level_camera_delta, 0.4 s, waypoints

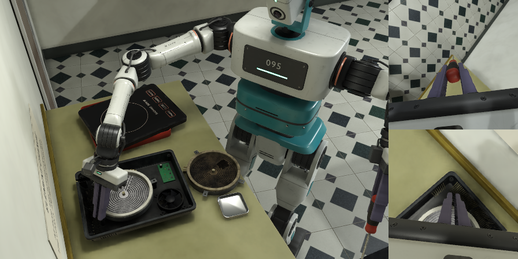R -279 962 677, -19 93 -33, -86 0 51, 7. L 433 764 542, -13 88 -45, -25 -47 -85, 27. Base. Camera 1035, 0 68 74, 100 0 0

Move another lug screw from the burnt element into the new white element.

R500504502500500500497 L500500500500500500473 B500500500
